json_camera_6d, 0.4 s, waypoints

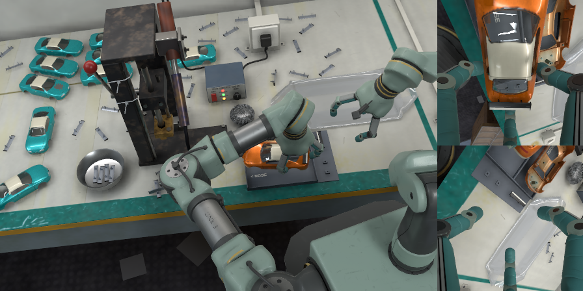R 346 -66 1327, -28 44 86, -23 -89 38, 86, tips 0 -51 147, 44 26 147, -44 25 147. L 199 24 1340, 15 41 90, -41 -80 44, 73, tips 0 46 146, 42 -22 146, -35 -20 146. Base. Camera 1192, -11 -61 -79
{"right": {"position": [0.346, -0.066, 1.327], "rotation": [-0.934, 0.090, -0.347, -0.229, -0.894, 0.385], "gripper": 0.086, "thumb": [0.000, -0.051, 0.147], "index": [0.044, 0.026, 0.147], "middle": [-0.044, 0.025, 0.147]}, "left": {"position": [0.199, 0.024, 1.340], "rotation": [-0.899, 0.435, -0.052, -0.412, -0.800, 0.436], "gripper": 0.073, "thumb": [0.000, 0.046, 0.146], "index": [0.042, -0.022, 0.146], "middle": [-0.035, -0.020, 0.146]}, "base": [0.000, 0.000, 0.000]}

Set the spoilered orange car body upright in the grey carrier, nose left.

{"right": {"position": [0.346, -0.066, 1.327], "rotation": [-0.934, 0.090, -0.347, -0.229, -0.894, 0.385], "gripper": 0.087, "thumb": [0.000, -0.051, 0.147], "index": [0.045, 0.026, 0.147], "middle": [-0.044, 0.026, 0.147]}, "left": {"position": [0.219, 0.032, 1.374], "rotation": [-0.819, 0.496, -0.287, -0.566, -0.617, 0.547], "gripper": 0.058, "thumb": [0.001, 0.026, 0.142], "index": [0.020, 0.000, 0.139], "middle": [-0.024, -0.012, 0.143]}, "base": [0.000, 0.000, 0.000]}
